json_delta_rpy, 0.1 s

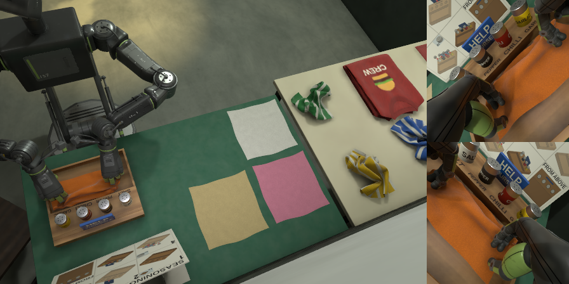R 536 -107 28, -8 -2 -100, 97 21 -8, 17, tips 15 30 124, 23 63 125, 6 63 125, -10 40 66, -21 39 59. L 533 81 30, -8 2 -100, -97 21 8, 18, tips 15 -30 124, 24 -63 126, 6 -64 125, -10 -40 66, -21 -39 59. Base. Camera 1026 166 1216, -37 26 -89, 38 92 11

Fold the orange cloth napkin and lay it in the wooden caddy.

{"right": {"position": {"x": 0.1, "y": 0.5, "z": 2.0}, "grip": 0.21, "middle": {"middle_x": 0.0, "middle_y": 0.2, "middle_z": 0.9}}, "left": {"position": {"x": 0.3, "y": -0.5, "z": 2.5}, "grip": 0.22}}
